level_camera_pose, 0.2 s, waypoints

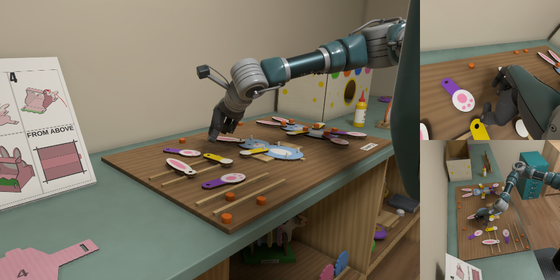R 2 262 847, -38 93 1, 2 -1 100, 22, tips 16 21 107, 17 72 107, 6 44 74, -10 41 65, -21 39 60. Base. Camera 312, 0 30 95, 100 -1 0
R500566462462593501502499600022t500500500i500500500m500500500r500500500l500500500 B500500500

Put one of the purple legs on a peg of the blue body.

R485568462466594510525499597023t501500500m500500499r500500501
